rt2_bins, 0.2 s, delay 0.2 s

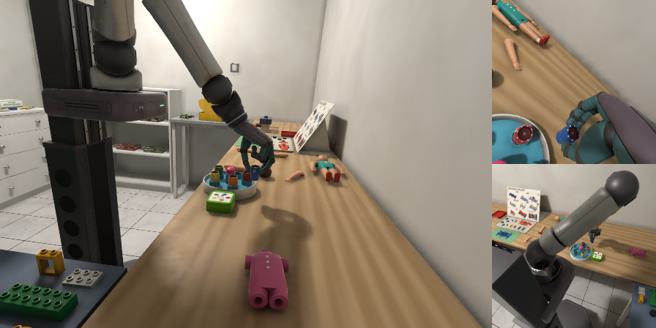R 512 -50 900, 0 0 -100, 99 12 0, 22, tips 16 27 124, 24 64 125, 6 63 125, -10 41 57, -21 40 52. Base. Camera 598 -725 1116, -16 94 -29, 98 18 6

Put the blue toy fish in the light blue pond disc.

0 109 157 126 128 128 128 237 128 128 128 128 128 128 128 128 128 128 128 128 128 128 128 128 128 128
